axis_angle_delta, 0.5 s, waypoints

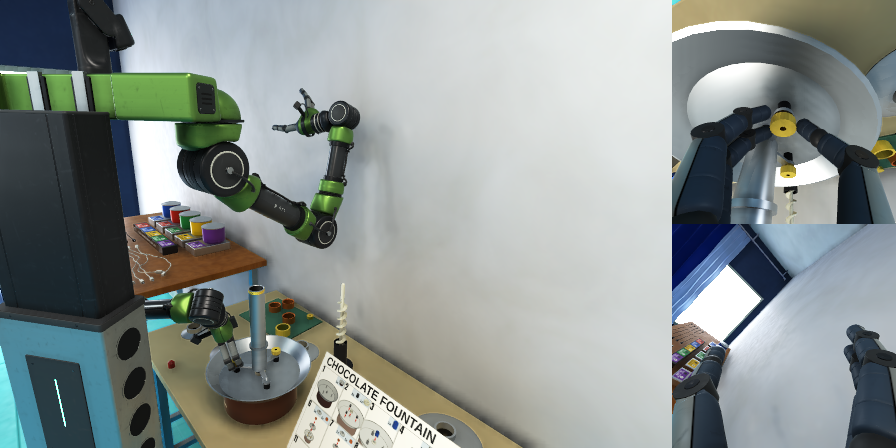R 566 -245 825, 62 73 29, 33 -58 75, 126, tips 0 -75 146, 12 74 147, -12 74 147. L 177 -197 130, 13 -25 -96, 88 48 -1, 25, tips 0 22 143, 12 -22 146, -12 -19 146. Base. Camera -674 -650 810, 94 18 -28, 20 -98 2

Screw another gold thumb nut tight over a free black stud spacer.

right position: 0.0 0.1 0.0; rotation: -0.99 0.04 0.16 0.1; index: 0.0 0.0 0.0; middle: 0.0 0.0 0.0
left position: 0.0 0.0 0.1; rotation: 0.04 -0.03 1.00 13.2; gripper: 2.7; thumb: 0.0 -0.1 0.1; index: 0.0 -0.1 0.0; middle: 0.0 -0.4 0.0
base: 0.0 0.0 0.0
